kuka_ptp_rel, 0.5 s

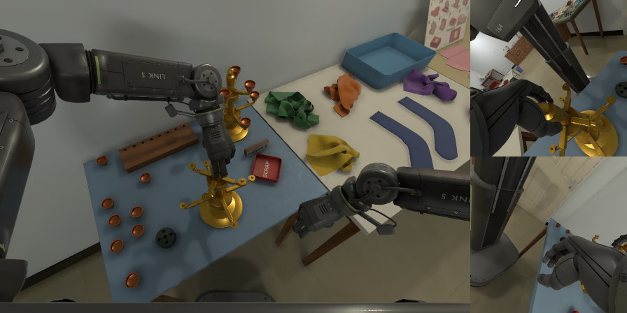R joints 78 71 -114 128 -81 42 116, 293 -182 182, 0 0 -100, -26 97 0, 20, tips 13 23 105, 20 56 105, 5 56 106, -8 34 55, -18 33 50. L joints 98 20 -118 86 -41 75 69, 428 48 265, 0 0 -100, 93 37 0, 36, tips 13 -15 105, 19 -63 105, 5 -63 105, -9 -34 50, -18 -35 45. Torso joints 870. Base. Head 0 54. Camera 127 -1 730, 58 0 -81, 0 -100 0

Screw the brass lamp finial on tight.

R: PTP_REL {A1 0.02, A2 -0.02, A3 -0.01, A4 0.06, A5 -0.09, A6 -0.01, A7 0.13}
R: GRIP(20.7)
L: PTP_REL {A1 2.27, A2 7.69, A3 -2.34, A4 8.93, A5 1.65, A6 -17.66, A7 19.55}
L: GRIP(36.5)
L: SET_index({index_x 1.1, index_y -0.2, index_z 0.0})
L: SET_middle({middle_x 1.0, middle_y -0.9, middle_z 0.0})
L: SET_ring({ring_x 0.1, ring_y 2.1, ring_z 3.4})
L: SET_little({little_x 0.2, little_y -0.3, little_z 1.6})
